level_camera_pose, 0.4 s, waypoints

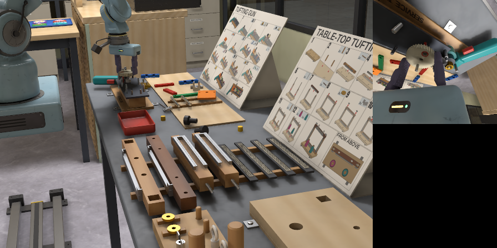R -237 377 1651, -1 100 0, -87 0 50, 53. Base. Camera 1218, -1 33 94, 100 4 0
R441594663499600500413500550053 B500500500

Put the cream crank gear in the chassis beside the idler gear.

R441595663500600500413500550047
